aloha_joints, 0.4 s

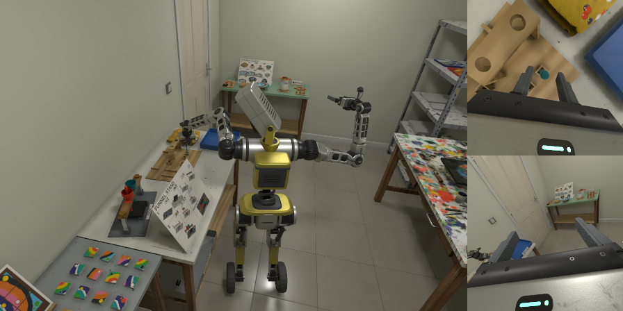R joints 20 69 53 110 -83 82 6, 361 -441 1326, 94 33 -9, 31 -94 -14, 110. L joints 104 3 125 75 90 47 -64, 539 508 884, 39 13 -91, 31 -95 0, 45. Torso joints 395. Base. Camera -1187 247 1929, 83 -4 -55, -3 -100 3
[1.811, 0.050, 2.182, 1.311, 1.564, 0.823, -1.115, 0.41, 0.357, 1.205, 0.932, 1.926, -1.457, 1.423, 0.111, 1.00, 0.395, 0.000, 0.000, 0.000]

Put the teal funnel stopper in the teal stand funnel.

[1.790, 0.061, 2.191, 1.288, 1.574, 0.811, -1.113, 0.41, 0.357, 1.204, 0.932, 1.926, -1.457, 1.423, 0.111, 1.00, 0.395, 0.000, 0.000, 0.000]
